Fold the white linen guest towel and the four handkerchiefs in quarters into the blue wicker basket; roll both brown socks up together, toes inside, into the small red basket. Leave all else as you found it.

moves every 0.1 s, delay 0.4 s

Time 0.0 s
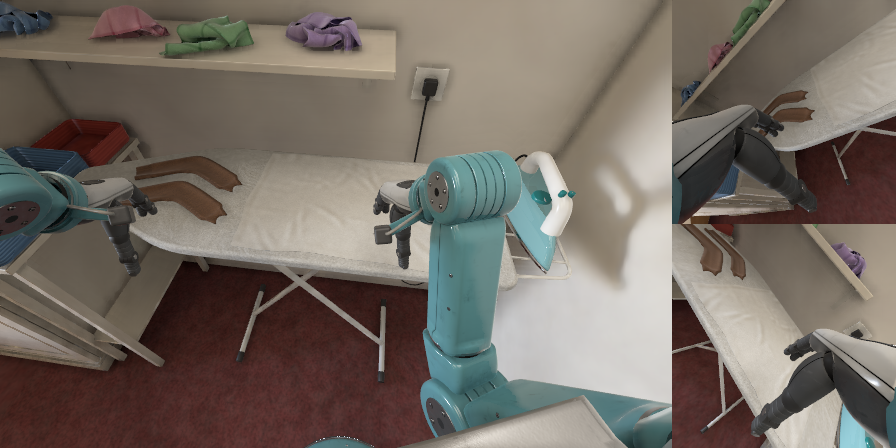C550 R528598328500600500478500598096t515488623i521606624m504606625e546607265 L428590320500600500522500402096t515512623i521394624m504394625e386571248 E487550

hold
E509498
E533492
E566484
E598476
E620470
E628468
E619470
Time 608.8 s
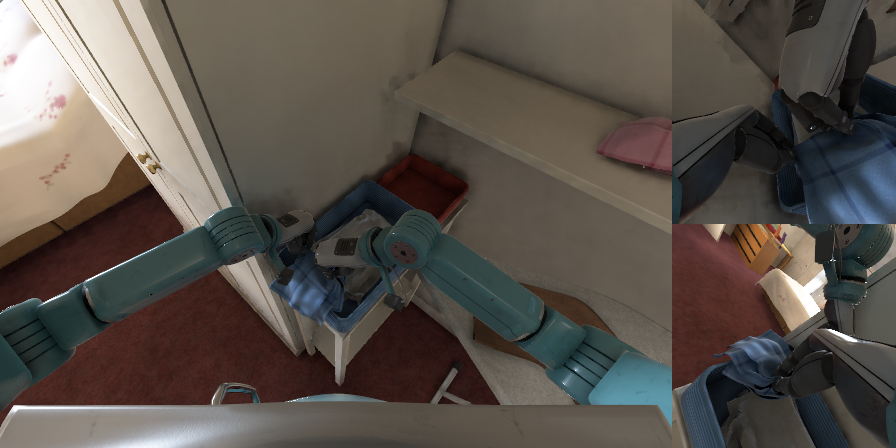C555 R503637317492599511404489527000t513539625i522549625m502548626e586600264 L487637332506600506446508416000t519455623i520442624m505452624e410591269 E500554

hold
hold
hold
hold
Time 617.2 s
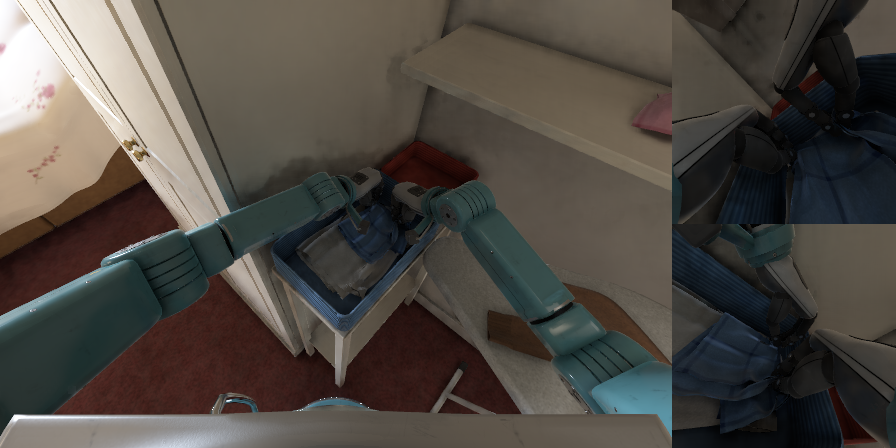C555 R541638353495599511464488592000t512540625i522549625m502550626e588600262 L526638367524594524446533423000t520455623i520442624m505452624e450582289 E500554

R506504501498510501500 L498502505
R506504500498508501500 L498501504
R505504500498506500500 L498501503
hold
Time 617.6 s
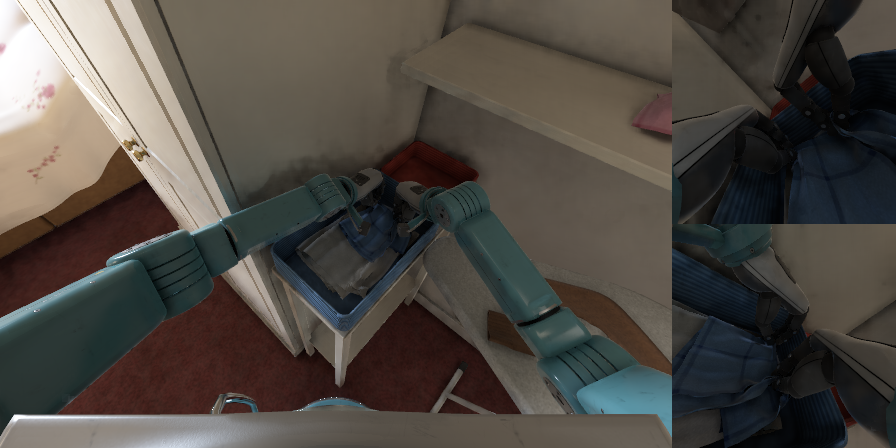C555 R541639354492599509481490598000t512540625i522549625m502550626e583601262 L527639367525594525446535424000t520456623i520442624m505452624e451582289 E500554

hold
hold
R504502498
hold
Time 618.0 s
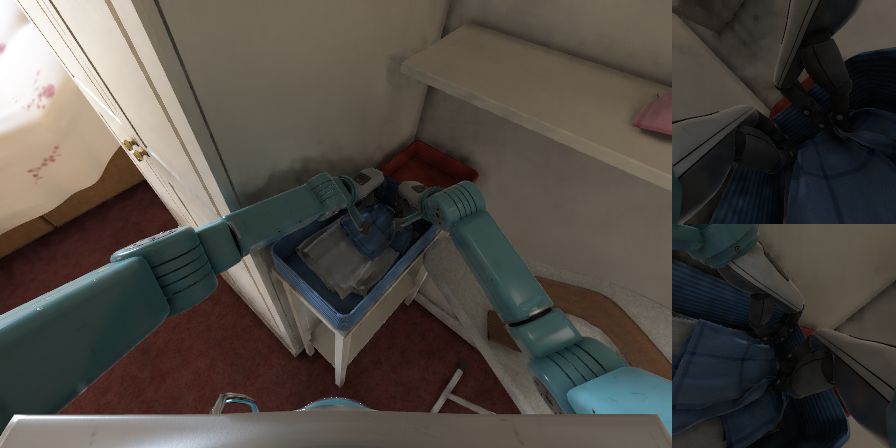C555 R542639355490599508490491599000t512540625i522549625m502550626e580602261 L528639368525594525445535424000t520456623i520442624m505452624e453581290 E500554

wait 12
R503503499 L496502502
R503503500 L496503502
R502502501 L497503502
L497503502
R502502500
hold
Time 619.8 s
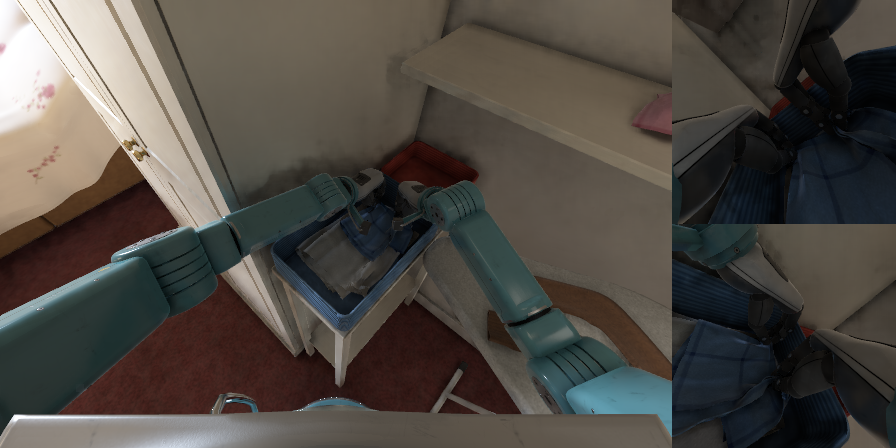C555 R542639355491599508490491599000t512540625i522549625m502550626e580602261 L527640368525594525445535424000t520455623i520442624m505452624e453581290 E500554

L498501502500500500500
hold
L498501501
hold
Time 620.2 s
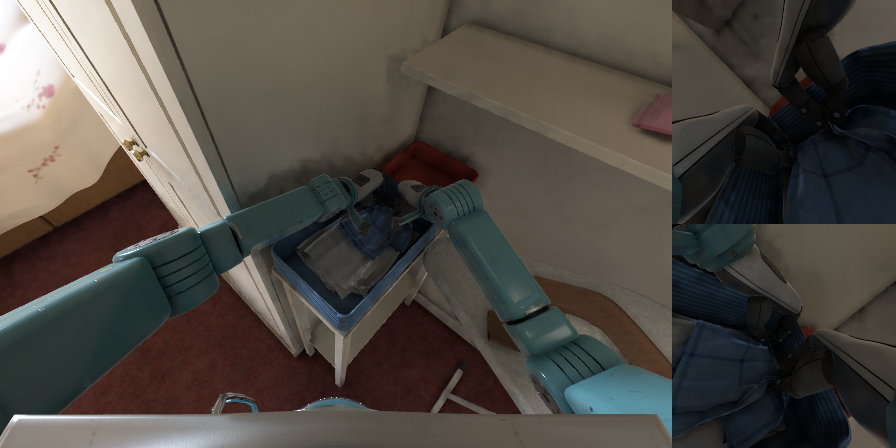C555 R542639355491599508491491599000t512540625i522549625m502550626e580602262 L527640368525594525445535424000t520455623i520442624m505452624e453581290 E500554

R500500500500500500500
hold
hold
hold
R500500500500500500500
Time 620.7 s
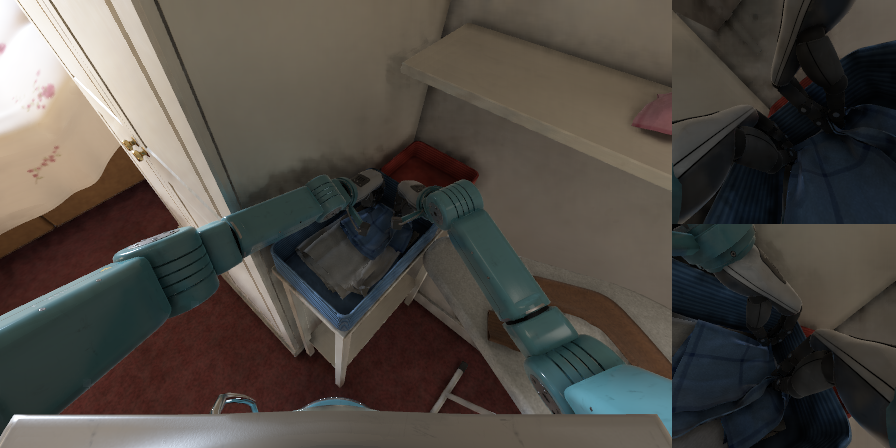C555 R542639355491599508491491599000t512540625i522549625m502550626e579602262 L527641368525594525445535424000t520455623i520442624m505452624e453581290 E500554

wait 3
L499500501
Rt506529487i497482491m503490494
Rt504512494i499499499m502500497
Rt503495499i499511500m502511499
Rt503489500i499515500m502514500
Rt503487501i499515500m502514500
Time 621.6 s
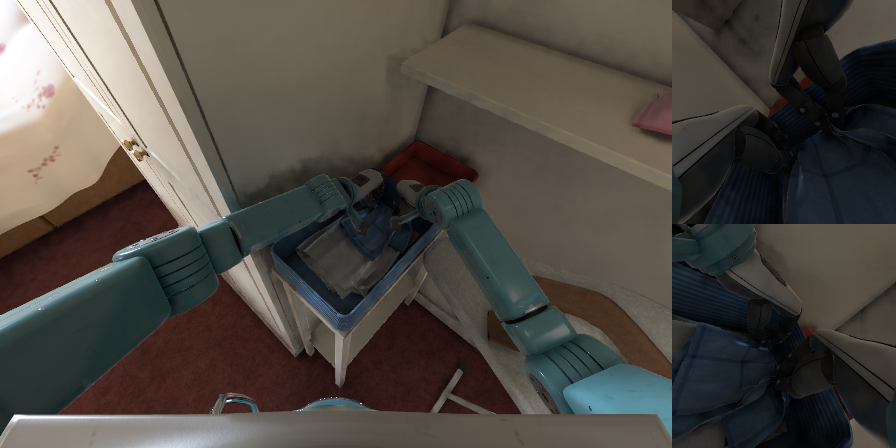C555 R541639355490599508490491599000t512540625i522549625m502549626e579602262 L527641368525594525445535424000t520455623i520442624m505453624e453581290 E500554

Ri500509500m501508500
Rt500497500i500502500m501505500
hold
hold
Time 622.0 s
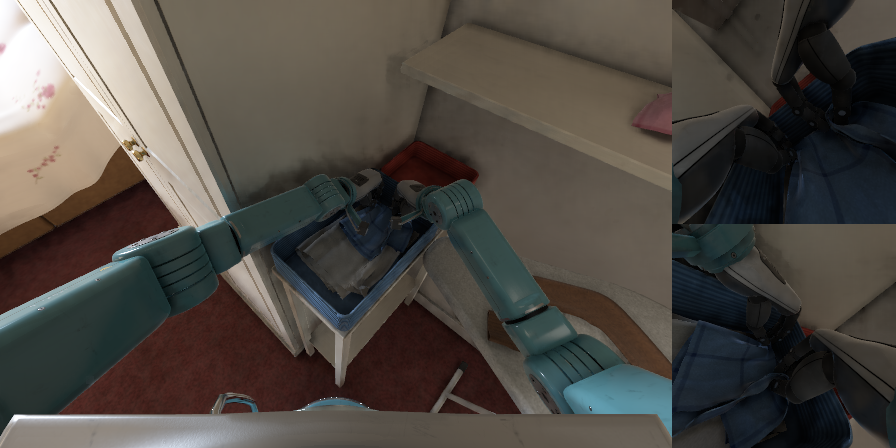C555 R541639355491599508490491599011t515534624i521560625m504560625e579602262 L527641369525594525445535424000t519455623i520442624m505453624e453581290 E500554

hold
Rm499500500
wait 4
R502498499500501500500m500499500
R504494498
R503489498m500499501
R501486498
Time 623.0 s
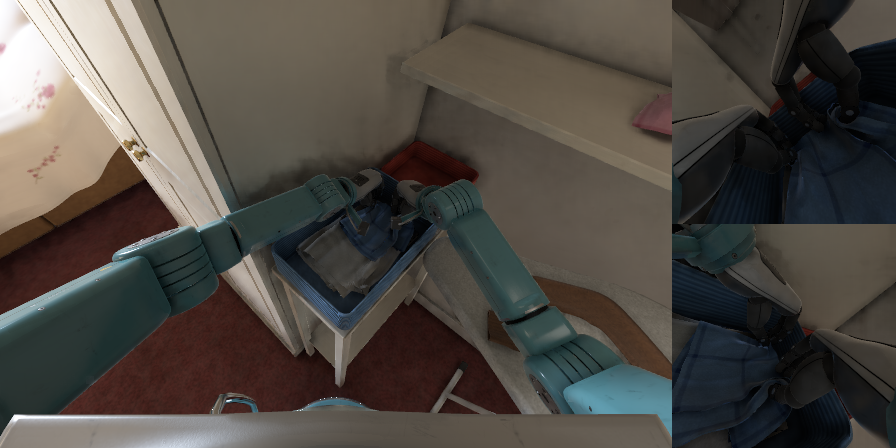C555 R541639355491599508490491599022t515528624i521565625m504566625e579602262 L527641369525594525445535424000t519455623i520442624m505453624e453581290 E500554

R499484497500498499500
R499483495500495499500
R499484494500492499500m500500499
R499485493501489499500
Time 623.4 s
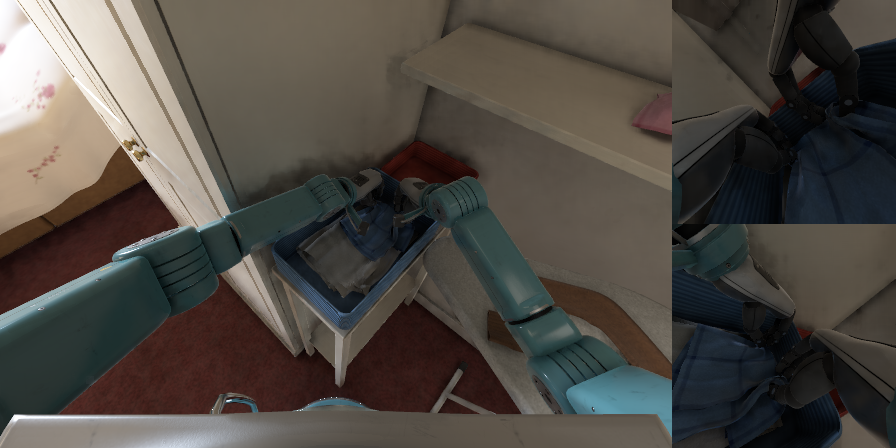C555 R542636355491599508491491599021t515528624i521565625m504565626e580602262 L527641369525594525445535424000t519455623i520442624m505453624e453581290 E500554

R498487492501488499500
R498488491501487499500
R497489489501487499500
R497490488501488499500
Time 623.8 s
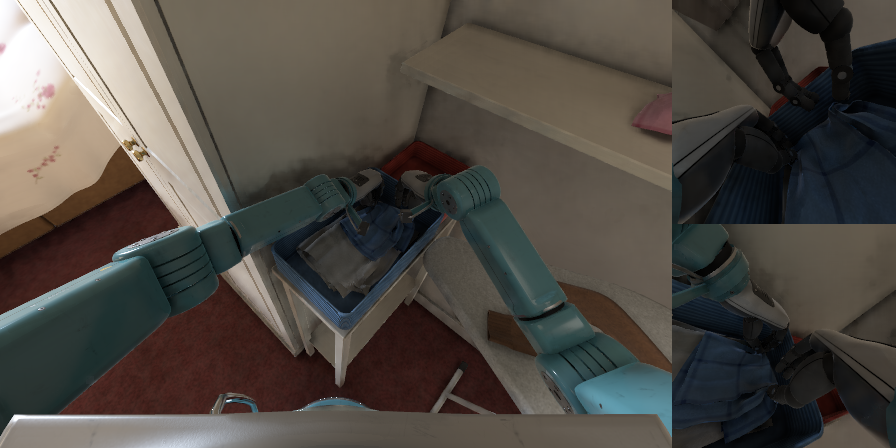C555 R542630353492599508484491598021t515528624i521565625m504565626e583601263 L527641369525594525445535424000t519455623i520442624m505453624e453581290 E500554

R498492489501489499500
R498494490500491499500
R498497492500493499500
R498498494500495500500
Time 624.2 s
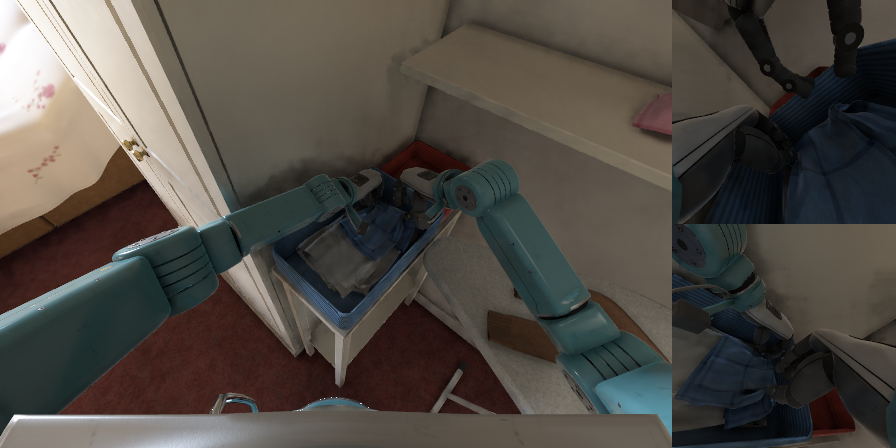C555 R541624349492599509466489593021t515528624i521565625m504565625e589599262 L527641369525594525445535424000t519455623i520442624m505453624e453581290 E500554

hold
hold
R500500500500500500500
hold
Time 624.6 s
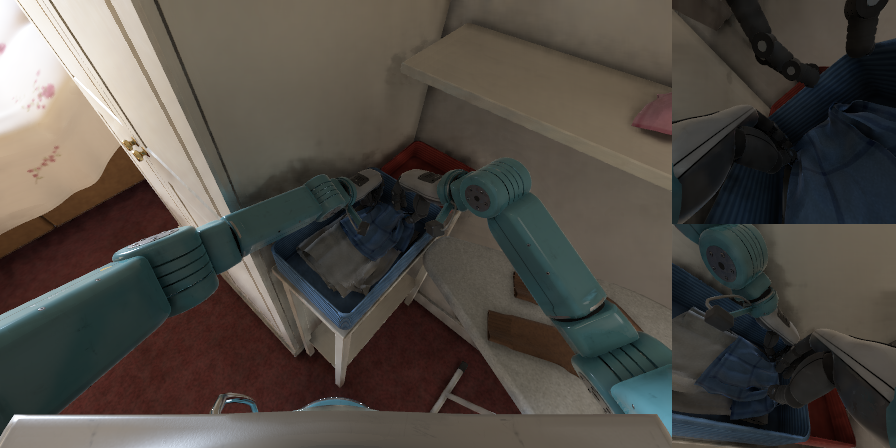C555 R540621344492599509452489587021t515528624i521565625m504565625e593598262 L527641369525594525445535424000t519455623i520442624m505453624e453581290 E500554

Rt500497500i500503500m500503500
R500502501500498500500t500492500i500509500m500509500
R500504502500496500500t500488500i500512500m500513500
R501505502500496500500m500510500
R501505502501495500500
R501505502501495499500
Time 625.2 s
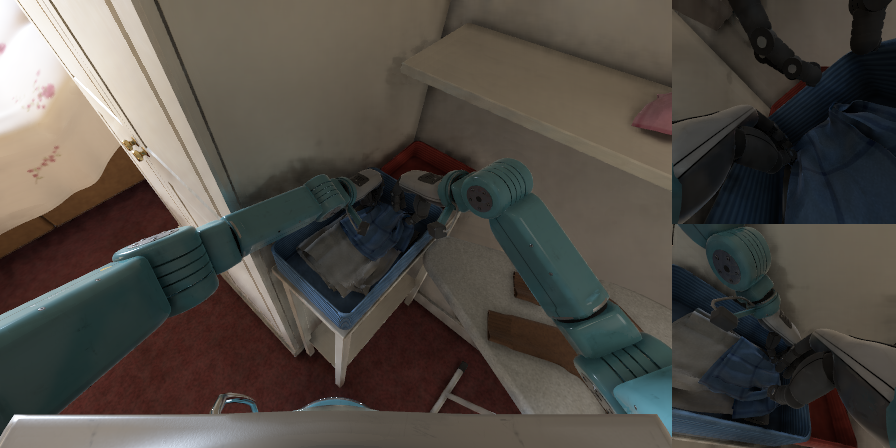C555 R540621344492599508451489586024t515527624i521566625m504566625e593598262 L527641369525594525445535424000t519455623i520442624m505453624e453581290 E500554

R500505502500495499500
R500505503500495500500
R501505502501495500500
R501505502501495500500
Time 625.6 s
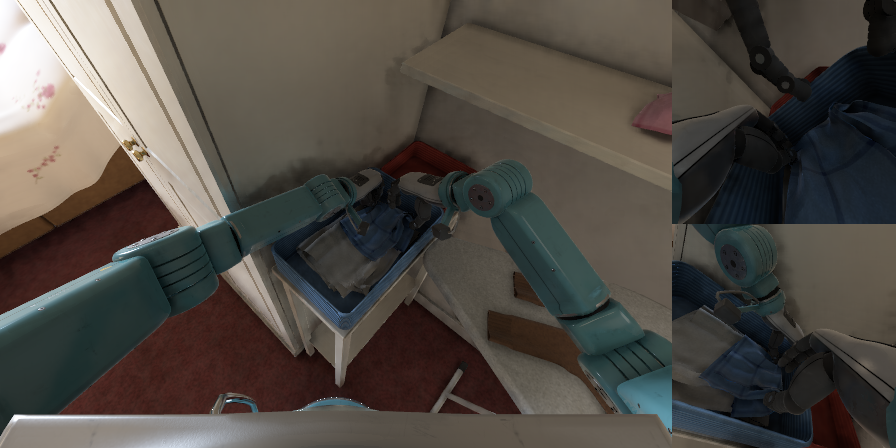C555 R540623344492599508445488582046t515517624i521577625m504578625e594597262 L527641369525594525445535424000t519455623i520442624m505453624e453581290 E500554

R500505502500495500500
R500505502500495500500
R500506502500495500500
R500505502501495500500
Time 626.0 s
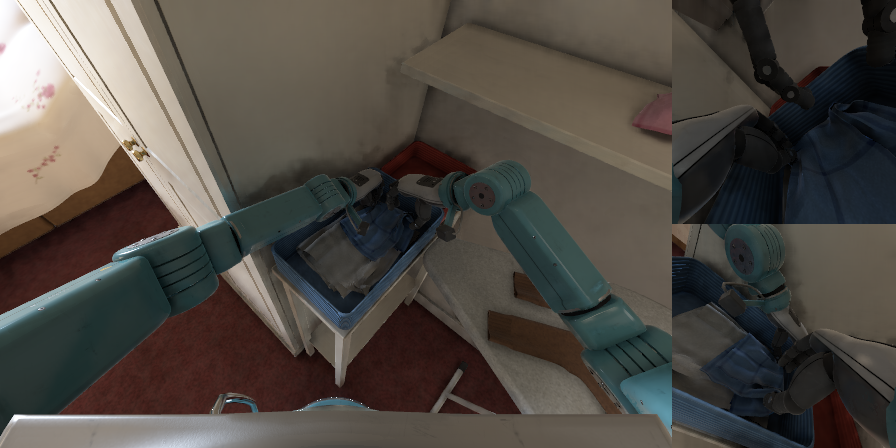C555 R540625345492599509438488578046t515516624i521577625m504578625e595596263 L527641369525594525445535424000t519455623i520442624m505453624e453581290 E500554

R500505501501495500500
R500505501500495500500
R500506501500495499500
R500506501501495499500
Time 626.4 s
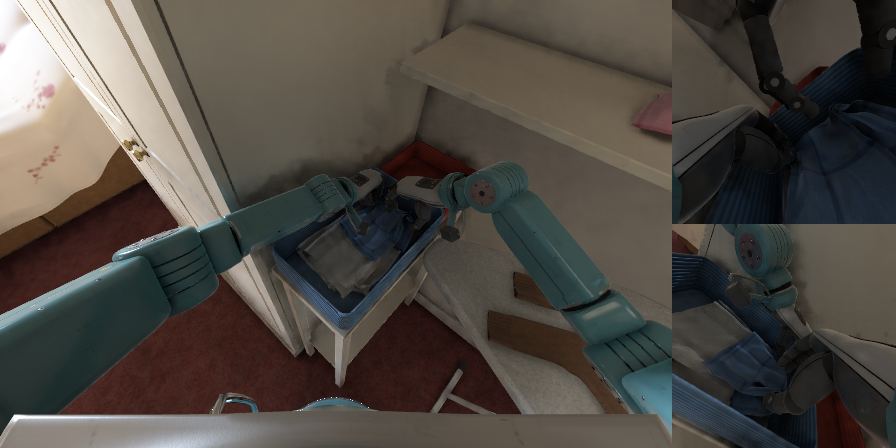C555 R540628346491599508433488574046t515516624i521577625m504578625e596595264 L527641369525594525445535424000t519455623i520442624m505453624e453581290 E500554

R500506501501495500500
R500505502500495500500
R500505502
R500505501500499500500
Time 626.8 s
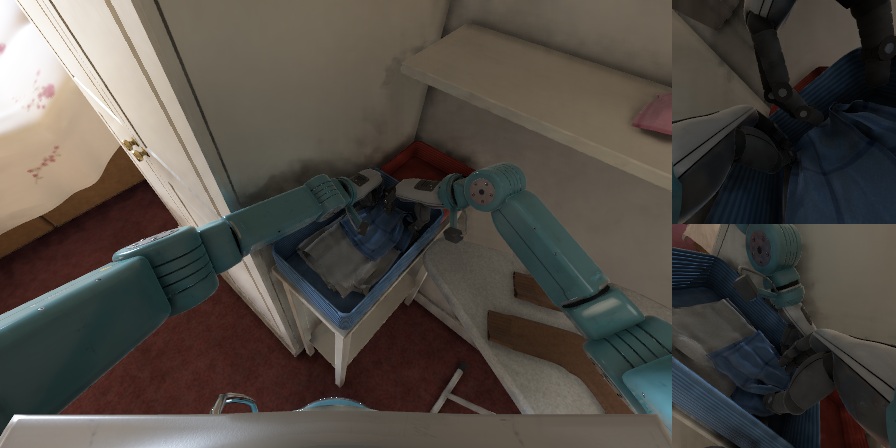C555 R540630347491599508427488567046t515516624i521577625m504578625e596594265 L527641369525594525445535424000t519455623i520442624m505453624e453581290 E500554

R499506500
R499506500
R500506501
R500506501
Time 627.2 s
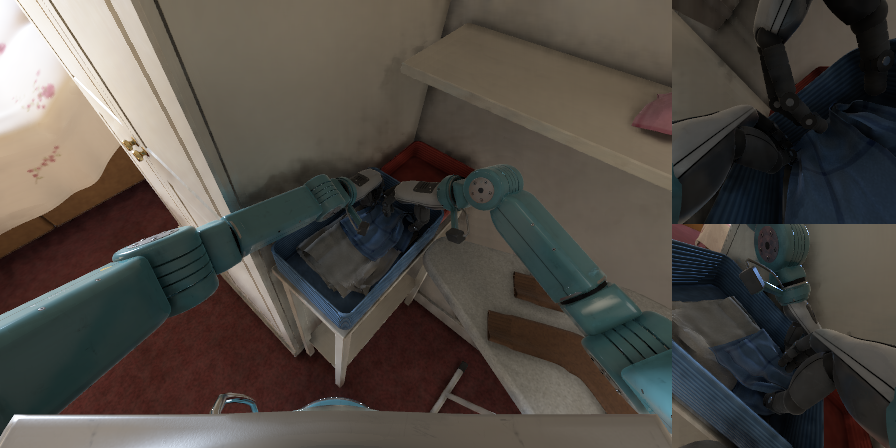C555 R540633347491599508423488563046t515516624i521577625m504578625e596594266 L527641369525594525445535424000t519455623i520442624m505453624e453581290 E500554

R499505501
R499505501
R500506501
R500506501
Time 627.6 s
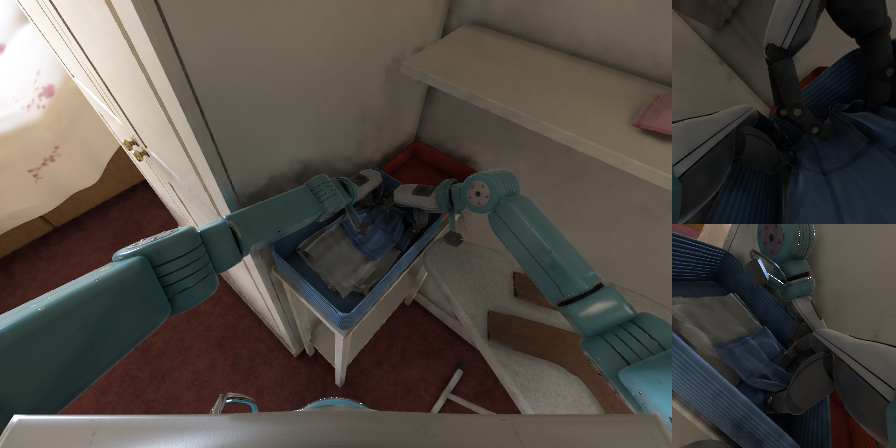C555 R540635348491599508423488563046t515516624i521577625m504578625e595594266 L527641369525594525445535424000t519455623i520442624m505453624e453581290 E500554

R500506500
R500505500
R500505501
R499505501
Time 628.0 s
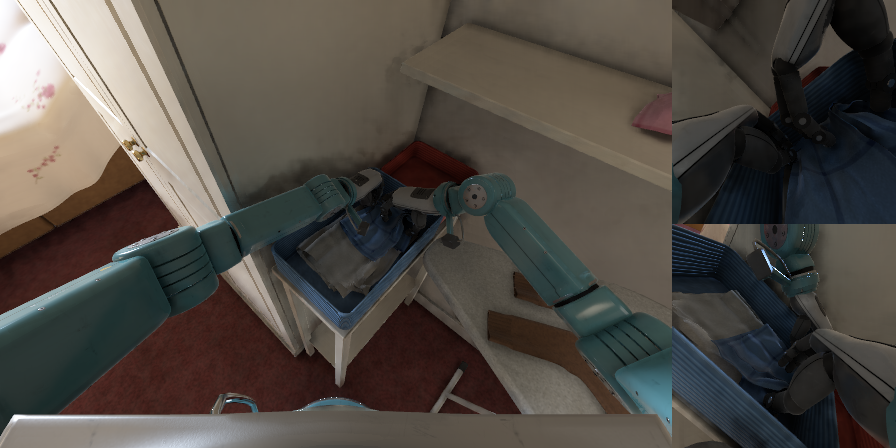C555 R540637348491599508423488563046t515516624i521577625m504578625e594595266 L527641369525594525445535424000t519455623i520442624m505453624e453581290 E500554

R499503501
R500501500
hold
hold
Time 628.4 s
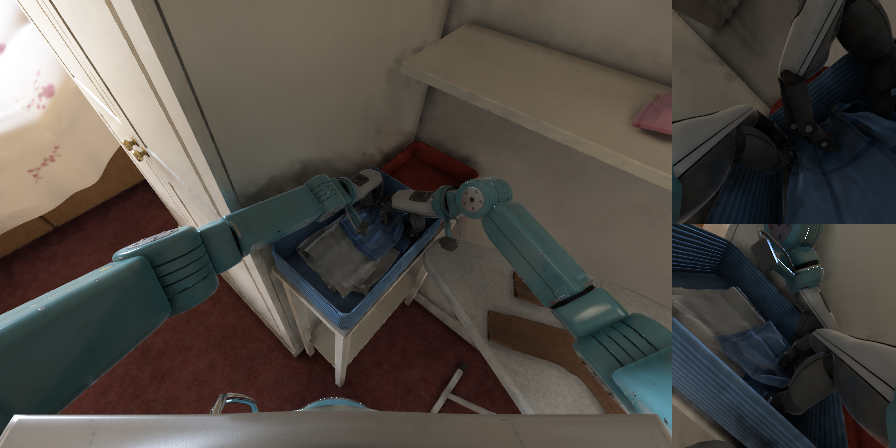C555 R540640348491599508423488563046t515516624i521577625m504578625e593595266 L527641369525594525445535424000t519455623i520442624m505453624e453581290 E500554

Rt500501500i500499500
Rt500506500i500495500m500495500
R499500501501500501500
R499501502i500495500
R499501502501500501500t500504500i500495500m500495500
Rt500504500i500495500
R499500501501500501500i500495500m500495500
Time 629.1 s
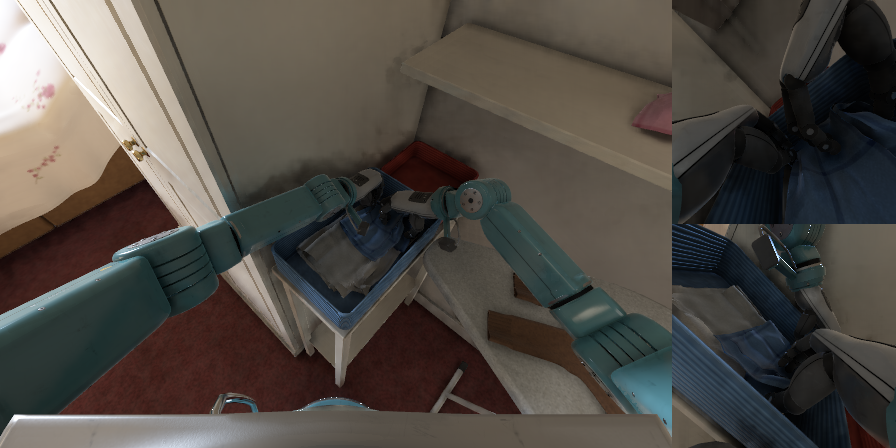C555 R540641348491599508423488563046t515517624i521577625m504578625e593595266 L527641369525594525445535424000t519455623i520442624m505453624e453581290 E500554

R498500501501500502500t500504500i500494500m500495500
R498500501t500504500i500494500m500495500
R499501501t500504500i500494500m500495500
R499500502501500501500t500505500i500494500m500495500
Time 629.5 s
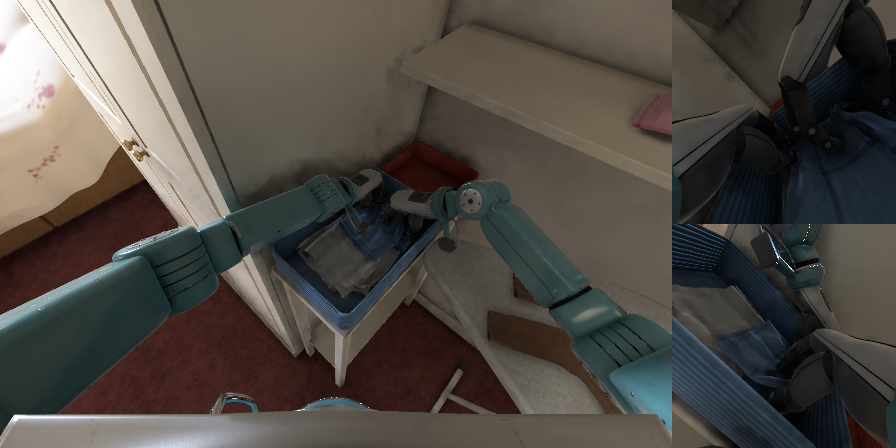C555 R539641349490599509424486563032t515523624i521569626m504570625e593595266 L527641369525594525445535424000t519455623i520442624m505453624e453581290 E500554

Rt500505500i500494500m500495500
R499500501501500501500t500505500i500494500m500495500
R499501501501500501500t500505500i500494500m500495500
R499501501501500501500t500505500i500494500m500495500
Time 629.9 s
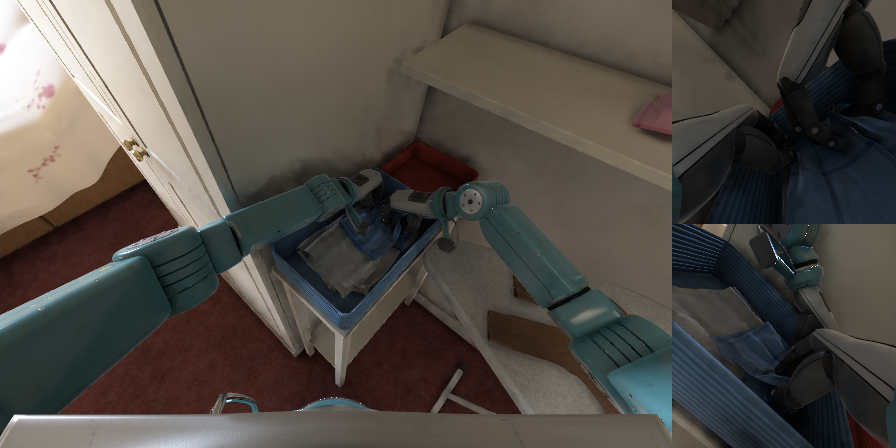C555 R539641350488599510424484563021t515527624i521562626m504565625e592596266 L527641369525594525445535424000t519455623i520442624m505453624e453581290 E500554

R499501501t500505500i500493499m500495500
R499501501500500501500t500505500i500493499m500495500
R499500501t500506500m500495500
Rt500507500m500495500
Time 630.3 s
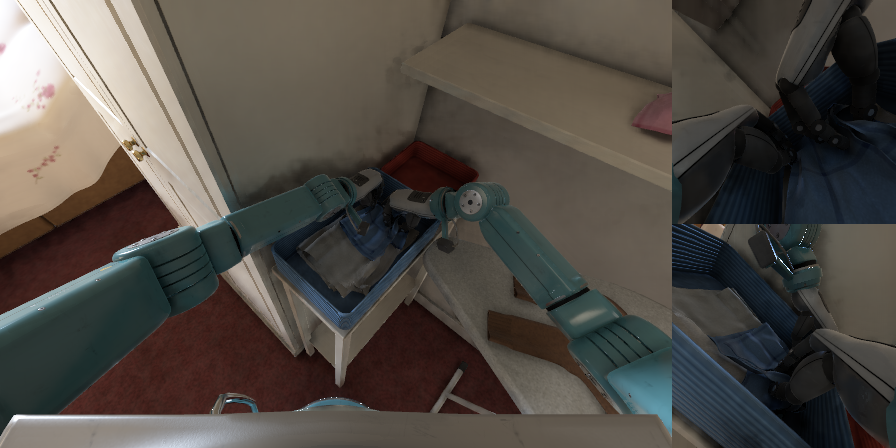C555 R538641350486598512424482563009t516533625i521556626m504559625e592596266 L527641369525594525445535424000t519455623i520442624m505453624e453581290 E500554

Rt500504499m500494500
Rt500507498m500498499
Rt501520494i499490496m500495497
Rt503531488i498483493m501492495
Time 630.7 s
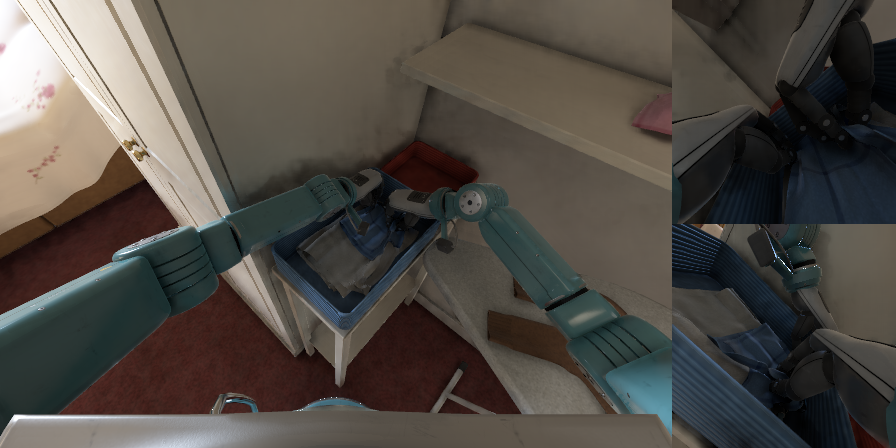C555 R538641351485598512424481562002t515535626i521551626m504553626e592596266 L527641369525594525445535424000t519455623i520442624m505453624e453581290 E500554

Rt504539482i497478489m501489493
hold
hold
Rm501489494
R501499500 L499499499
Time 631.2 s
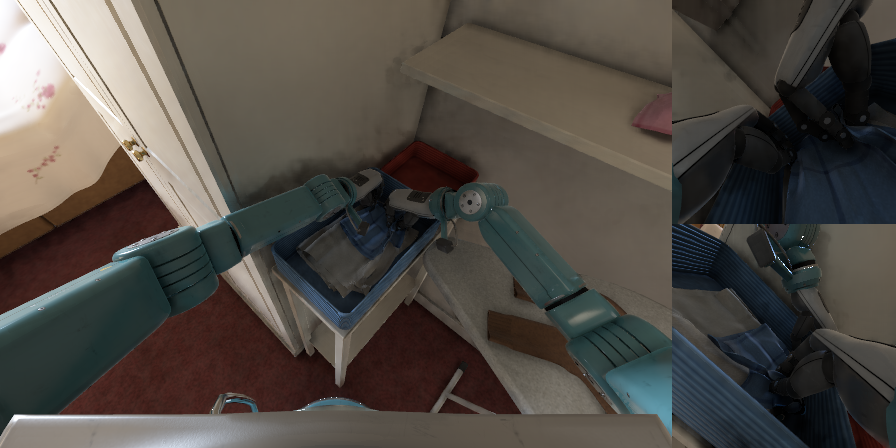C555 R537641351485598512424481562000t515535626i521550625m504551626e592596266 L527641369525594525445535424000t520455623i520442624m505453624e453581290 E500554

R501496501500499500500 L498496498500499500500
R502492501501498501500 L496492497499497500500
R503488501501498500500 L495489496498497500500
R502484501500497500500 L494485495498497501500
R501481501500497500500 L493482493498496501500
R500481499500498500500 L493481493497497501500
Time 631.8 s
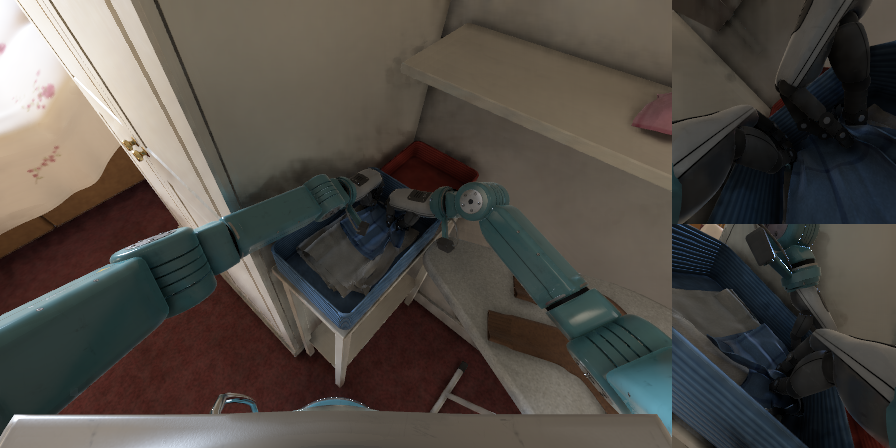C555 R538640351485598512424481562000t515536626i522550625m503551625e592596266 L526640368525594525445535424000t520455623i520442624m505453624e452582290 E500554

R498480497 L493480493497499502500
R496479495 L494479494498500502500
R494479494 L493480494498500502500
R493480493 L493480494497500503500
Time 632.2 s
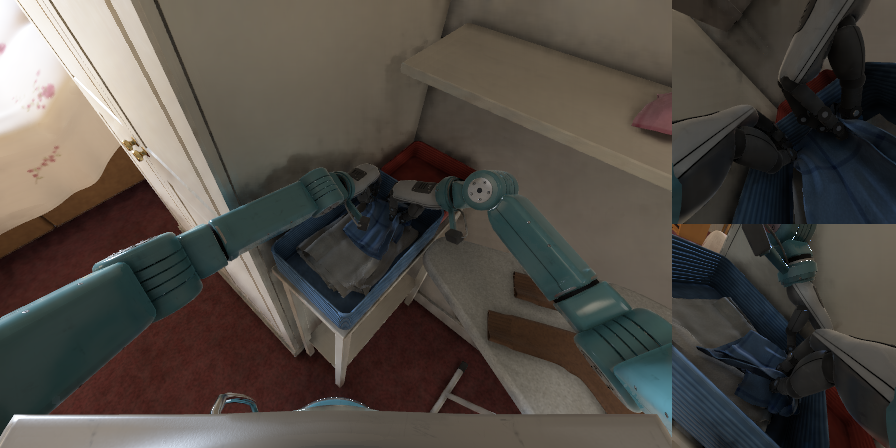C555 R538634351484598512422480559000t515536626i522550625m503550625e594594268 L524634366523594524449532420000t520455623i520442624m505453624e446584288 E500554

R492480491 L494479494497500503500
R491481491 L494480494498500502500
R490482491 L493482493498500502500
R490483490 L492482492497500503500e489490506
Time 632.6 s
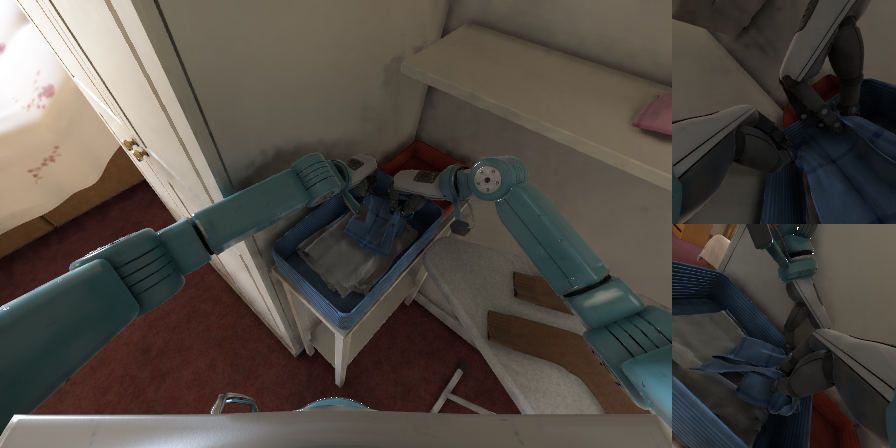C555 R537626350484598512421480558000t515536626i522550625m503550625e596593268 L521626363520596521449529419000t520455623i520442624m505453624e440582290 E500554

R490483490 L491483491497501503500
R490484490 L491484490497501502500
R489485489 L489484491498500502500
R488486489 L487485491498499502500
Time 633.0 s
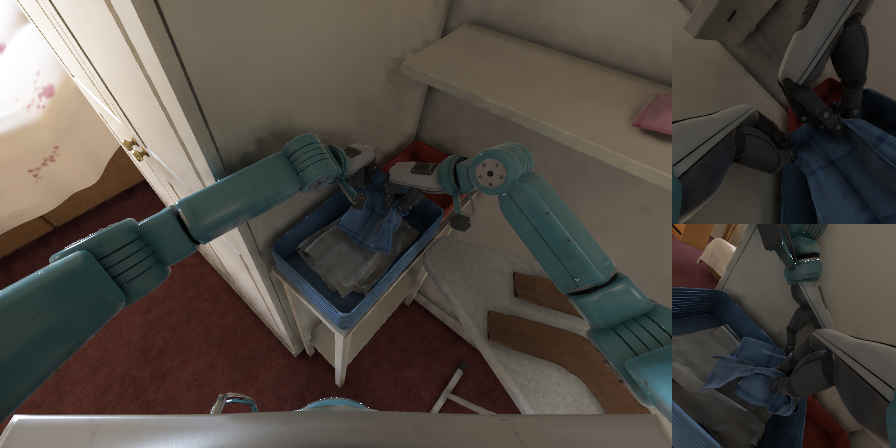C555 R533616346484598512421480558000t515536626i522550625m503550625e597592269 L518616360516597517449523417000t520455623i520442624m505453624e436580291 E500554

R487486489 L487486490497499502500
R487487489 L487487490497500502500
R489489489 L488488491498500502500
R491492491 L489491493498500502500
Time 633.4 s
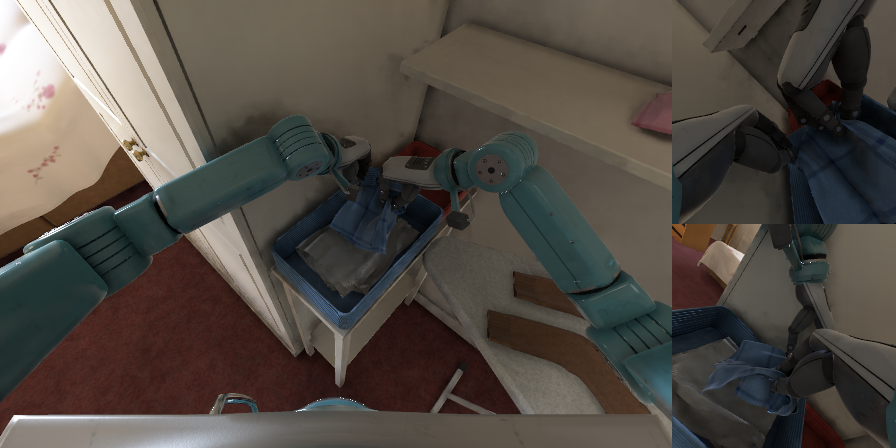C555 R528609341484598512421480558000t515536626i522550625m503550625e596592269 L514609355513598514447518417000t520455623i520442624m505453624e431576293 E500554

R492495493 L492494494
R495497496 L495496497499500501500
hold
hold
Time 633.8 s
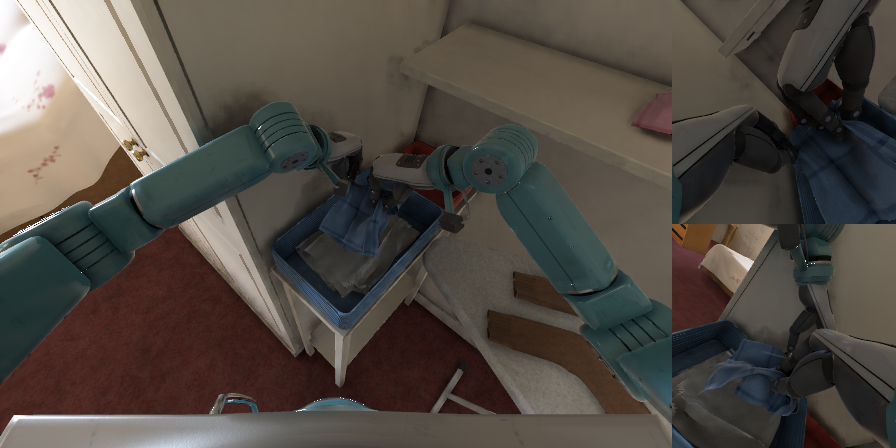C555 R524604337484598513421480558000t515536626i522550625m503550625e595592270 L509604351510599510447514416000t520455623i520442624m505453624e426574293 E500554

hold
hold
hold
hold
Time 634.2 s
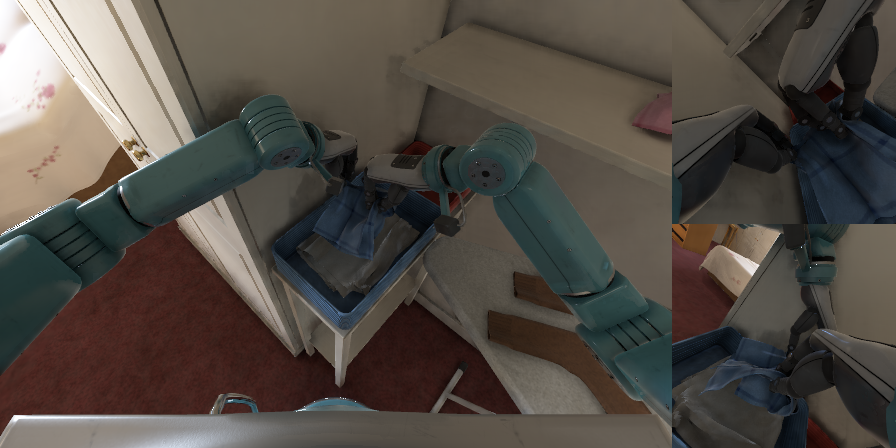C555 R521602334484598512421480558000t515536626i522550625m503550625e594592270 L506602348509599509447512416000t520455623i520442624m505453624e425573293 E500554

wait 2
R501499497500498500500 L501499497500498500500
R502499492500496500500 L501498493500496500500
R501498487499494500500 L502498488499495500500
R499496484499492500500 L500497484498494501500
